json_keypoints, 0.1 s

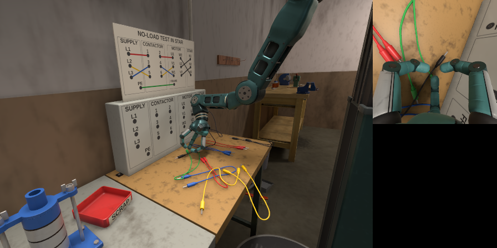R 482 40 38, 29 45 -85, 96 -12 27, 25, tips 0 -21 136, 18 10 137, -18 10 137. Base. Camera 46 667 381, 55 -79 -27, -82 -57 -4
{"arm": {"points": [446.9, -13.3, 139.3, 460.4, 42.7, 31.6, 503.1, 37.5, 43.5], "thumb": [0.0, -20.7, 136.2], "index": [18.0, 10.4, 136.6], "middle": [-17.6, 10.2, 136.8]}, "base": [0.0, 0.0, 0.000]}

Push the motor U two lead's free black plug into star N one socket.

{"arm": {"points": [447.0, -13.3, 139.3, 460.5, 42.7, 31.7, 503.2, 37.5, 43.5], "thumb": [0.0, -21.2, 136.7], "index": [17.9, 10.2, 136.6], "middle": [-17.6, 10.0, 136.9]}, "base": [0.4, 0.0, 0.000]}
